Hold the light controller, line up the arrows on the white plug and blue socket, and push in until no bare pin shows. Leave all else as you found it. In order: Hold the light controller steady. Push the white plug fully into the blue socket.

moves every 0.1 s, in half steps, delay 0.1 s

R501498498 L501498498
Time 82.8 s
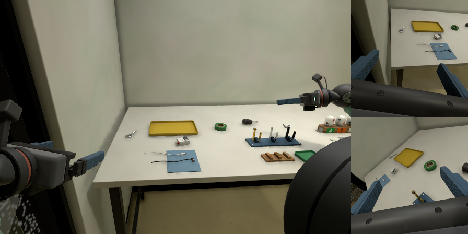C522 R607553435411525539545527585110e745608358 L446550336511536593598510484110e475637230

R501494498 L501494498
R501484498e498488500 L501484498e499486502
R502470500e498474500 L501470498e500472502
R501458498e498462500 L501458498e498460500
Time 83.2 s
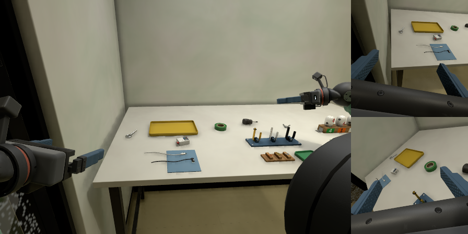C522 R607551435411525539545527585110e745607358 L446548336511536593598510484110e475636230

R501450498e497458505 L501450498e490454502
R501448498e498456507 L501448498e488452503
R502450500e497456505 L502448500e490454502
R502454500e497460503 L502454500e496456501
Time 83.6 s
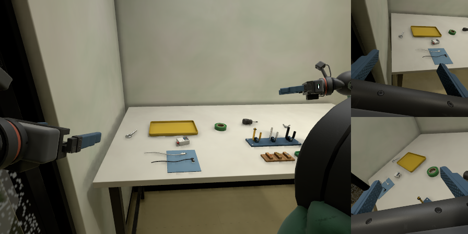C522 R607541435411525539545527585110e745597359 L446537335511536593598510484110e473627230

R501458498e496462501 L501458498e498460500
R501458498e498462500 L501458498e499460502
R501458498e498460500 L501456498e499458502
R501454498e499458502 L501454498e496456501
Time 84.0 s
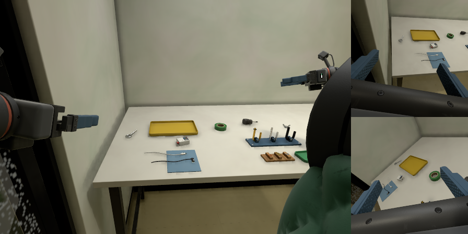C522 R607532435411525539545527585110e745588359 L446528336511536593598510484110e473618230

R501456498e499460502 L501456498e498458500
R501458498e498462500 L501458498e499460502
R502458500e498462500 L502458500e499460502
R502460500e498462500 L502458500e498460500
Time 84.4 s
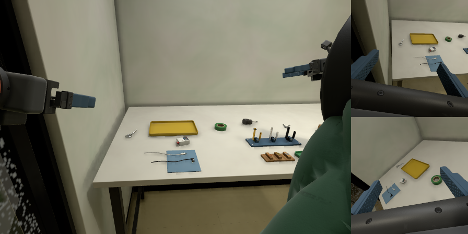C522 R607522435411525539545527585110e745579359 L446519335511536593598510484110e473608230

R501464498e498464499 L501462498e504462499
R501472498e499468494 L501472498e512468499
R503484497 L501486498e508484500
hold
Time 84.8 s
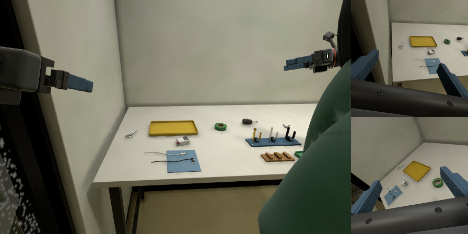C522 R607516435411525539545527585110e745571358 L446512336511536593598510484110e475600230

hold
hold
hold
R484490492498516492497
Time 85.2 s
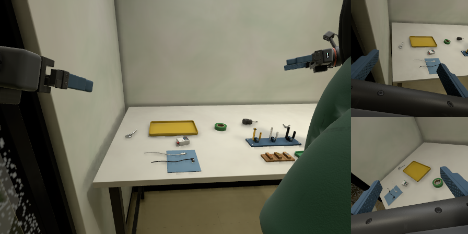C522 R607516435411525539545527585110e745570358 L446512336511536593598510484110e475600230

R466486486496532483493
R448488482493538471500
R438498480487540462496
R429510480481542457500
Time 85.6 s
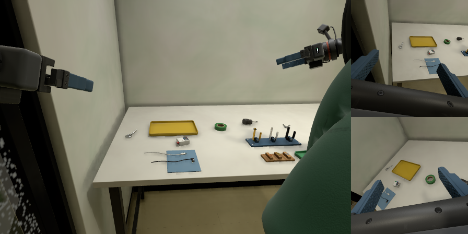C522 R598515432428541556567521571099e734571368 L446512336511536593598510485110e475600230

R427522479475544455495 L501496496
R420536476469544458500
R413550474468544460496 L503496497
R409558475473542472500e354462566
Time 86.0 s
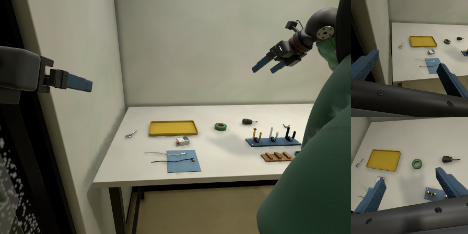C522 R580522428465570562590507542090e701564395 L446513336511536593598510484110e475600230

R407562479482538484495e406426564
R410568487492532492500e441406562
R411574491497528497496e445406554
R411578491498522500500e443412547
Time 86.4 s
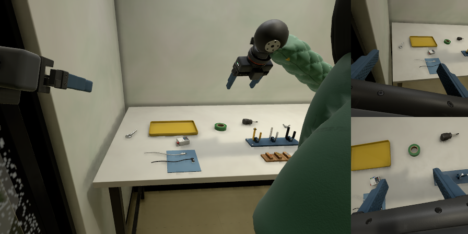C522 R559537425492579560599499515081e677549409 L446513336511536593598510485110e475600230

R410582493499514502500e438412540
R410586495e439408535 L501496498
R413586496497498503500e435404530
R413588496497488503500e432406525
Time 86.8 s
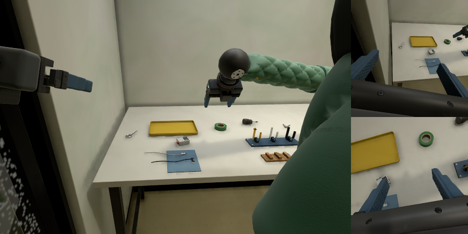C522 R539556424497579561600499505081e664529418 L446512336511536593598510485110e475600230

R415590498496476501500e436454509
R418592501496470501500e447512494
R418596501497466503500e454540487
R433584502499468502500 L504496499
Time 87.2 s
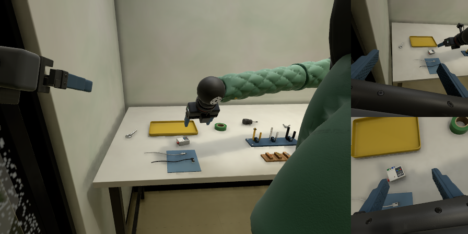C522 R520576425488580559598499521081e650518421 L446512336511536593598510484110e475600230

R447568501499470502500
R469540499499480502500 L503496497
R489512497
hold
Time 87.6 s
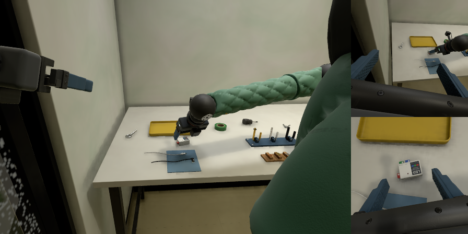C522 R510589426478580556593499537081e645524419 L446512336511536593598510485110e475600230

hold
R501496498500498500500
hold
R500500500500500500496
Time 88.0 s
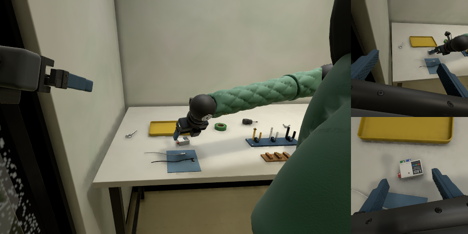C522 R510589426477580556593500538081e645525419 L446512336511536593598510485110e475600230

R498510507
R497518513500500502488
R496522517
R496524515498500500500
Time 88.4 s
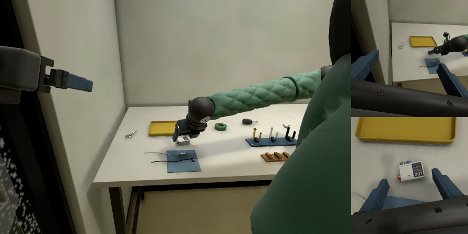C522 R509592428477580556593500538081e644526418 L446512336511536593598510484110e475600230

R497522511
R499516504
R502512501
R502508500e491502498
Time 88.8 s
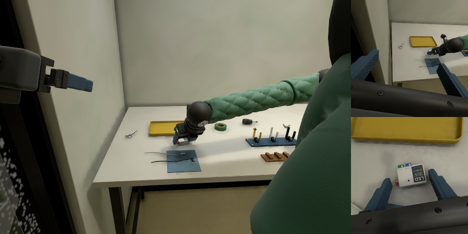C522 R508597430477580555593500538069e644529417 L446512336511536593598510484110e475600230

R502502500
hold
R501496498500500500476
R501496498
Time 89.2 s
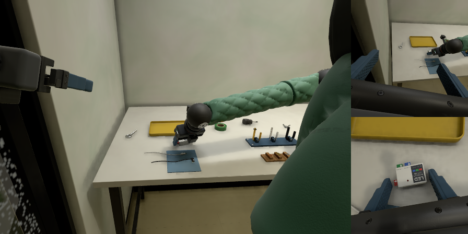C522 R508599430477580555593500538069e643529417 L446512336511536593598510484110e475600230

hold
hold
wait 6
R503494497
hold
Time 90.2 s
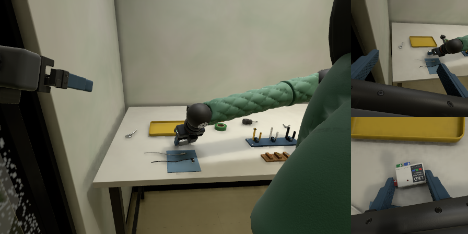C522 R508599430477580555593500538056e643529417 L446512336511536593598510484110e475600230

hold
R504494499 L504500499500500500492
R504488499500494500500 L515522511498502500500
R503482497500482502500 L527548528496504501479
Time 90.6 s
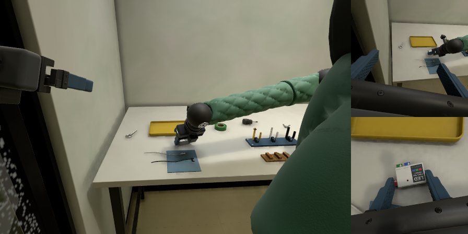C522 R509598430477580555593500538056e644529417 L446513336511536593598510484109e475600230

R504484499500464502500 L542572545492508500500
R504492499500450500500 L551584556488512501487
R504496499500442500500e542466512 L556586562486516501500
R504498499500440500500 L559584566486518501487
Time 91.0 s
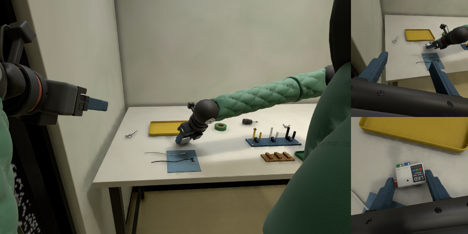C522 R509596430464580548580500559056e651524419 L454528345516542590597509478075e483604228

R506498499500440500500e536456512 L560582568484522504500
R506498499500438502500 L563580571483526504486
R504496499498440500500 L563572571481530505500e454488540
R504496499498440500500 L565568573481532507487
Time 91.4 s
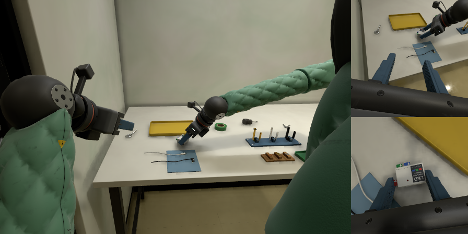C522 R510596430447580528546499589056e659515422 L467547361529552580592508461048e482604230

R504496501500446500500 L560562568481532507500
R505496503500452500500 L552554561483530508500
R502494501500452502500 L549548558484530510494
R502494500500454502500 L551544556484530510500e448480574
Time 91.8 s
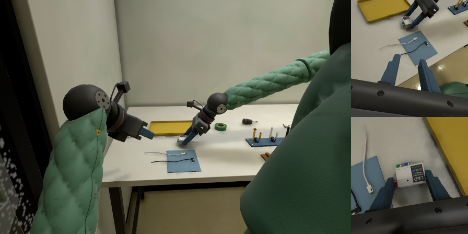C522 R510596430440580504507500600056e660503424 L480561377544564563580505440035e470600241

R504496499500456500500e508574490 L549542556486532510500e454482583
R504500499500452500500e504600485 L552548561486536512500e453478596
R506510501500446500500 L558554570485542516500e457476613
R502510500500456500500 L561560574486546518500e469476625
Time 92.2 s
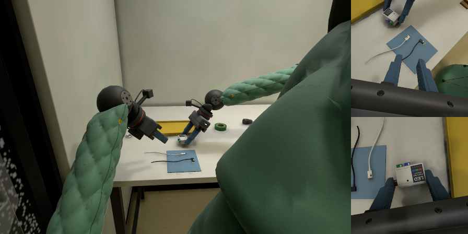C522 R510596431442580483471500596056e661513422 L491573390552574543562503421029e459595258

R501510498500474502500 L558564570486548518500e483478626
R501506498 L549560556491542514500e496488604
L536548539498532507500e509498570
L521528518500518502500
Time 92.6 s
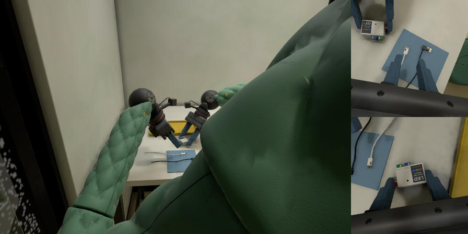C522 R510599431447579470451500587056e659520421 L503587406552583517531500405029e455591282

L508508506
R501500498500500498500
hold
hold
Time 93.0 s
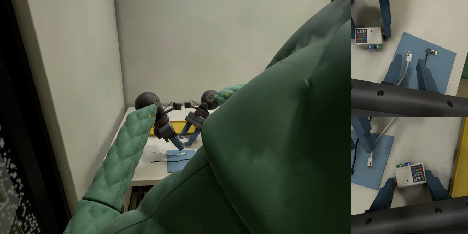C522 R510599431447579470451500587056e659521421 L506591408553584513524500403029e456591285

hold
R503500497 L503496497
L503494495
hold
R501500498500500500500
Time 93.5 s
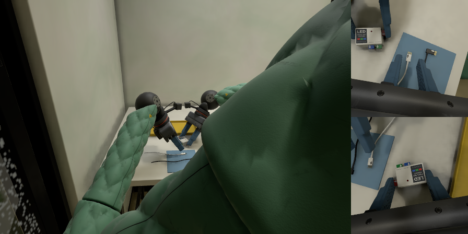C522 R510599431447579470450500587056e659521421 L506591408553584513524500403029e456591285

hold
L502496500
L504500501500500500495
L513512501
L519524504500500500491
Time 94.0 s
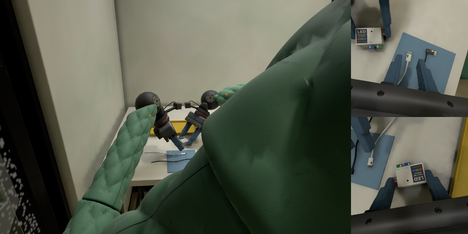C522 R510599431447579470450500587056e659521421 L506591408553584513524500403029e456591285

L519528504
L515524503
L508516500500502500500e512510507
L503510497
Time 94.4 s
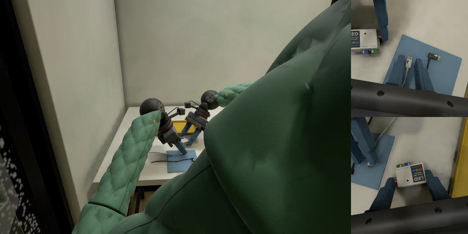C522 R510599431447579470450500587056e659521421 L509597409553584513524500403020e458593285

L501504498
hold
L502500500499500502480
hold
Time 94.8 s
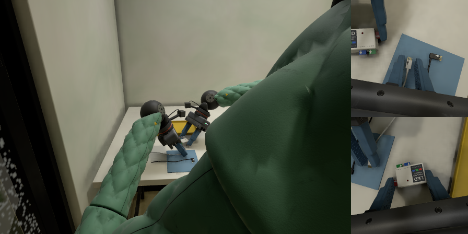C522 R510599431447579470450500587056e659521421 L510599409553584513523500403020e459594285

L502500500500500500500
L501500498
hold
hold
L497474505500496500500
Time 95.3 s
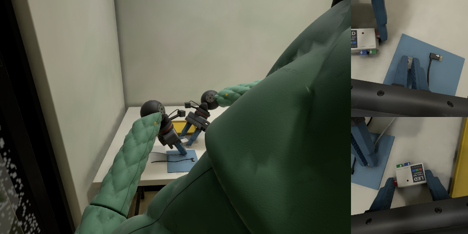C522 R510599431447579470450500587056e659521421 L510599409553584512523500403009e459594285

R502500500 L488450517500490500500
L463450544500478500500e500490543
L446472565500468500500e508496543
L455502562500468500500e514504534
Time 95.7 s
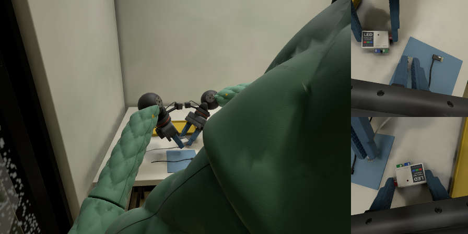C522 R510599431447579470450500587056e659521421 L505592414552584517531500405009e458592289

L478528544500474502500e521512520
L501528529500484502500
L516518517
L516506508
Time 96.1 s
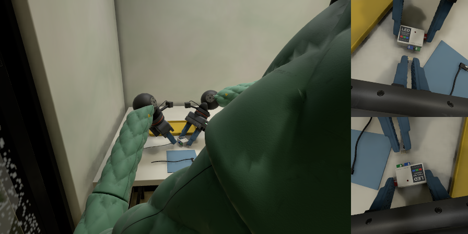C522 R510598431447579470450500587056e659521421 L499596425548584526549499413009e461594293

hold
hold
hold
L502498500502500500500
L504498501
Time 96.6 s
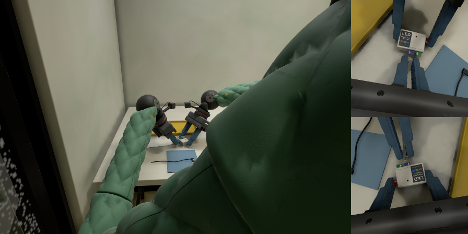C522 R510599431447579470450500587056e659521421 L501597426548584526549499413009e462595294

hold
L502496500500498502500
hold
hold
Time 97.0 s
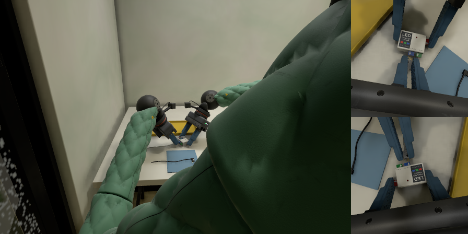C522 R510598431447579470450500587056e659521421 L501597427547584527550500413009e463595294

L504496499
L506496501
L508496500
L509498502
